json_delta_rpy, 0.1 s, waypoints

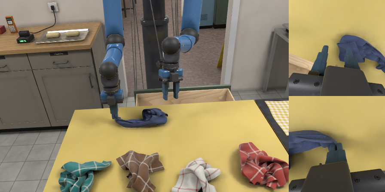R 539 -212 838, 11 0 -99, 0 -100 0, 3. L 528 46 918, 24 -4 -97, 33 -93 12, 40. Base. Camera 1493 -18 1547, -84 -4 -54, -1 100 -7

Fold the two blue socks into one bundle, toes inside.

{"right": {"position": {"x": 0.1, "y": 0.0, "z": 0.0}, "rotation": {"roll": 0.0, "pitch": 0.0, "yaw": 0.1}, "grip": 0.00}, "left": {"position": {"x": -0.5, "y": -2.0, "z": -7.1}, "rotation": {"roll": 1.4, "pitch": 0.3, "yaw": -13.1}}, "base": {"forward": 0.6, "left": 0.0, "turn_left": 0.0}}
